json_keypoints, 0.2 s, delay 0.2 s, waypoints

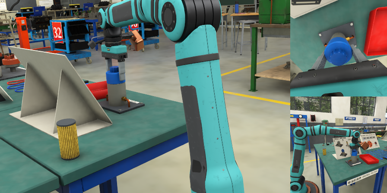R 707 -199 124, 0 0 -100, 100 -7 0, 73. Base. Camera -379 616 423, 72 -64 -28, -67 -74 -6
{"arm": {"points": [706.6, -199.2, 244.4, 660.0, -196.1, 124.5, 753.0, -202.7, 124.4]}, "base": [0.0, 0.0, 0.000]}

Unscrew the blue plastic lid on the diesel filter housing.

{"arm": {"points": [706.7, -197.8, 245.1, 684.0, -232.7, 125.1, 729.6, -163.0, 125.1]}, "base": [0.4, -0.4, 0.001]}
